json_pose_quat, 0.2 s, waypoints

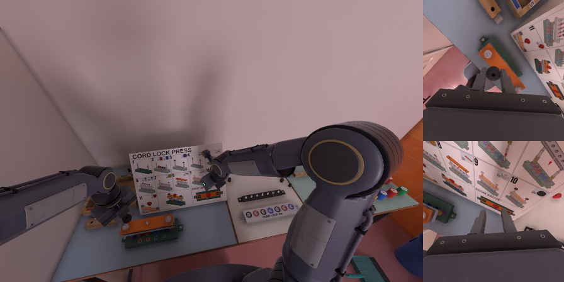R 444 -77 160, 33 19 -93, 50 -87 0, 32. L 346 239 182, 0 1 -100, 71 -71 0, 29. Base. Camera 56 -15 735, 76 -14 -64, -18 -98 0
{"right": {"position": [0.444, -0.077, 0.160], "rotation": [0.048, -0.948, -0.254, -0.185], "gripper": 0.032}, "left": {"position": [0.346, 0.239, 0.182], "rotation": [0.003, -0.924, -0.383, -0.002], "gripper": 0.029}, "base": [0.000, 0.000, 0.000]}

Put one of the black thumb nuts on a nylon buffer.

{"left": {"position": [0.347, 0.183, 0.195], "rotation": [0.000, -0.924, -0.383, 0.001], "gripper": 0.000}}
